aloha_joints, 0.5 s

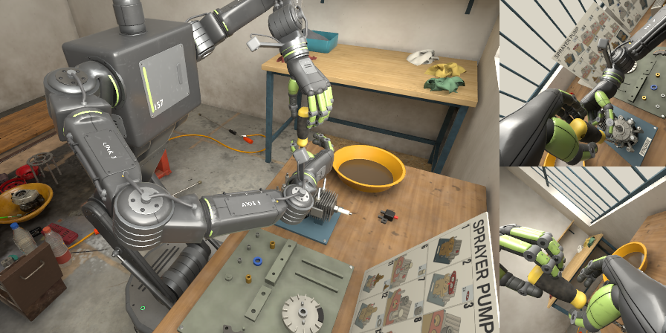R joints 69 28 -91 77 -1 44 159, 454 79 1037, -65 76 0, 76 65 0, 44, tips 15 17 124, 24 76 125, 6 76 125, -10 41 65, -21 39 59. L joints 126 40 -112 120 84 -53 54, 442 74 1105, 0 -1 -100, -86 51 0, 46, tips 15 -16 125, 21 -77 125, 4 -77 125, -12 -78 122, -28 -80 109. Torso joints 447. Base. Camera 645 -598 1476, -37 71 -60, 89 45 -2
[2.193, 0.706, -1.960, 2.098, 1.474, -0.929, 0.945, 0.48, 0.015, -0.016, 0.125, 0.021, -0.077, 0.125, 0.004, -0.077, 0.125, -0.012, -0.078, 0.122, -0.028, -0.080, 0.109, 1.204, 0.480, -1.585, 1.351, -0.017, 0.763, 2.779, 0.46, 0.015, 0.017, 0.124, 0.024, 0.076, 0.125, 0.006, 0.076, 0.125, -0.010, 0.041, 0.065, -0.021, 0.039, 0.059, 0.447, 0.000, 0.000, 0.000]

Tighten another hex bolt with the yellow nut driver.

[2.191, 0.712, -1.963, 2.100, 1.470, -0.928, 0.942, 0.48, 0.015, -0.015, 0.124, 0.021, -0.077, 0.125, 0.004, -0.078, 0.125, -0.012, -0.078, 0.122, -0.028, -0.080, 0.109, 1.203, 0.484, -1.585, 1.359, -0.017, 0.758, 2.778, 0.46, 0.016, 0.016, 0.124, 0.024, 0.076, 0.125, 0.006, 0.076, 0.125, -0.010, 0.041, 0.065, -0.021, 0.039, 0.059, 0.447, 0.000, 0.000, 0.000]
